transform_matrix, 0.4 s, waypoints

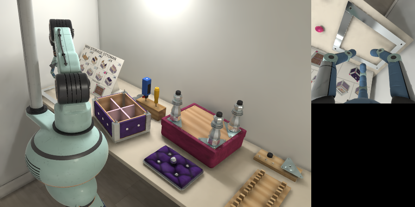R 289 604 147, 1 0 -100, 0 100 0, 41, tips 0 -28 147, 25 14 147, -24 14 147. Base. Camera -496 -825 903, 67 54 -51, 66 -75 6
matrix: -1.000 0.004 0.012 0.289 0.004 1.000 -0.002 0.604 -0.012 -0.002 -1.000 0.147; gripper: 0.041; thumb: 0.000 -0.028 0.147; index: 0.025 0.014 0.147; middle: -0.024 0.014 0.147
base: 0.000 0.000 0.000

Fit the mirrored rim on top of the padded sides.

matrix: -1.000 0.004 0.013 0.289 0.004 1.000 -0.001 0.605 -0.013 -0.001 -1.000 0.095
